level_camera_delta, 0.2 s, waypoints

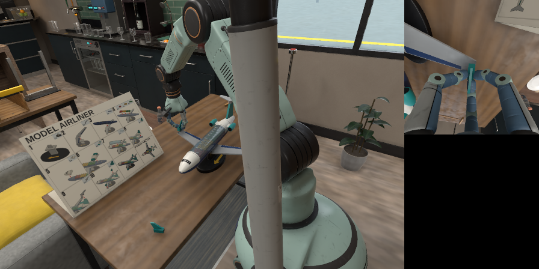R -123 529 907, 9 99 6, -60 0 80, 10, tips 0 -16 145, 11 6 144, -10 5 145. Base. Camera 631, -3 54 84, 100 5 0

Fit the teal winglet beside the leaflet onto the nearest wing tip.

R499506500500500500490t500505497i496495497m503497498 B500500500
